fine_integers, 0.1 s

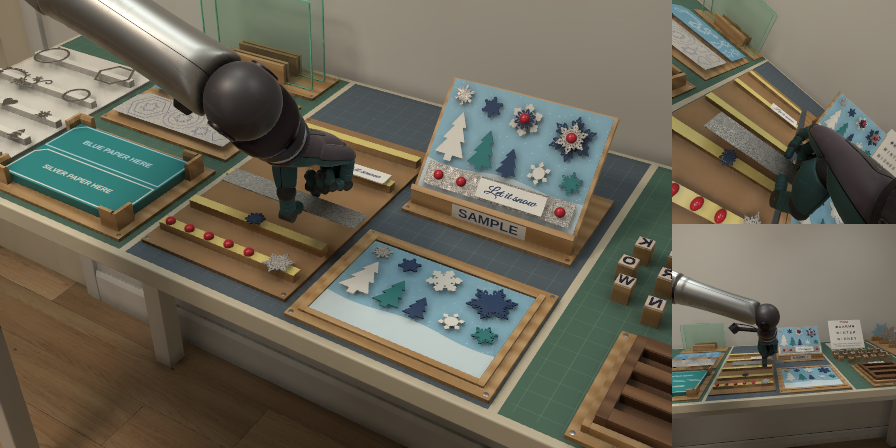R 416 -390 52, 4 -2 -100, 93 -35 5, 14, tips 17 27 106, 17 67 108, 6 44 67, -10 41 60, -22 40 55. Base. Camera -425 -612 644, 80 18 -58, 21 -98 -2
41610,-39010,5210,25527,17626,375,1351,1714,2665,10621,1745,6676,10788,632,4355,6719,-1035,4100,5984,-2163,4014,5462,0,0,0

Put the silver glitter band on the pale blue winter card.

35086,-42212,4799,25558,17666,391,0,1689,2901,10491,1823,6178,10590,630,4354,6757,-1008,4083,6027,-2118,4008,5499,-18,7,0
